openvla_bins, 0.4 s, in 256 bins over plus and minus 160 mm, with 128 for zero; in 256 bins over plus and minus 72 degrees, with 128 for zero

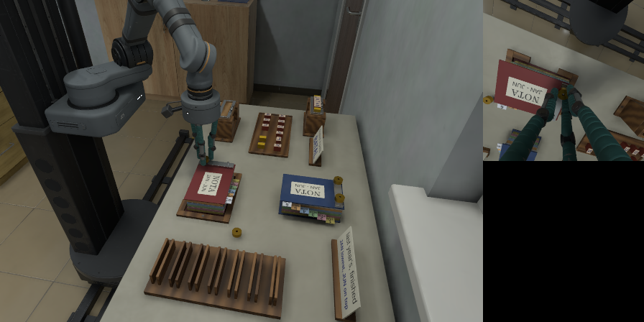R -108 -12 938, -2 79 62, -81 -38 46, 23. Base. Camera 655, 2 -78 -62

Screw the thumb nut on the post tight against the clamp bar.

128 128 128 126 193 179 30 128 128 128
